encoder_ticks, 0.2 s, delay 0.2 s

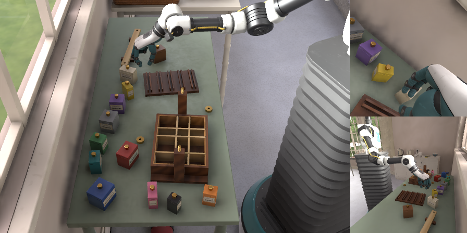R joints 26 35 65 28 -55 7, 544 -547 118, 5 0 -100, 94 -34 5, 21, tips 15 29 125, 24 64 126, 7 65 126, -10 41 66, -21 39 59. Torso joints 427. Base. Camera 951 629 1030, -30 -65 -70, -91 42 0
2340,2449,2787,2364,1424,2125,21,15,29,125,24,64,126,7,65,126,-10,41,66,-21,39,59,427,0,0,2048

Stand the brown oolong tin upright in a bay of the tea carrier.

2292,2505,2771,2279,1434,2350,21,15,29,125,24,64,126,7,64,125,-10,41,65,-21,39,59,427,0,0,2048
